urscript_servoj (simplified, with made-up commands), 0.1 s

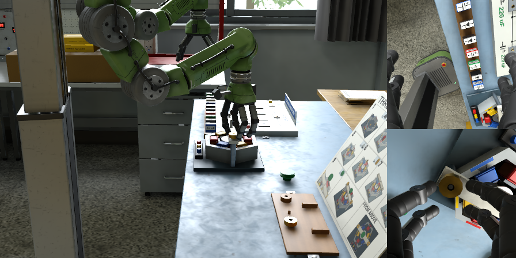R joints -23 -9 29 90 124 142 36, 419 -58 119, 0 -1 -100, -36 93 -1, 35, tips 18 -26 147, 18 26 147, -18 25 146, -18 -25 147. L joints 38 -20 78 58 114 155 -133, 390 442 241, 0 0 -100, 88 -48 0, 126, tips 18 74 147, 18 -74 147, -18 -74 147, -18 74 147. Torso joints 806. Base. Camera 66 -1301 574, 16 93 -33, 98 -17 0
right: servoj([-0.3947, -0.1527, 0.5082, 1.5625, 2.1627, 2.4832, 0.6244])
right: rq_move(184)
right: set_thumb([0.018, -0.026, 0.147])
right: set_index([0.018, 0.026, 0.147])
right: set_middle([-0.018, 0.025, 0.146])
right: set_ring([-0.018, -0.025, 0.147])
left: servoj([0.6686, -0.3571, 1.3578, 1.0161, 1.9842, 2.7087, -2.3241])
left: rq_move(0)
left: set_thumb([0.018, 0.074, 0.147])
left: set_index([0.018, -0.074, 0.147])
left: set_middle([-0.018, -0.074, 0.147])
left: set_ring([-0.018, 0.074, 0.147])
set_torso([0.806])
set_base([0.000, 0.000, 0.0000])

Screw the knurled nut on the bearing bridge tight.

right: servoj([-0.4158, -0.1954, 0.5843, 1.5156, 2.1831, 2.4627, 0.1654])
right: set_thumb([0.018, -0.025, 0.147])
right: set_index([0.018, 0.025, 0.147])
set_base([0.000, 0.000, -0.0002])
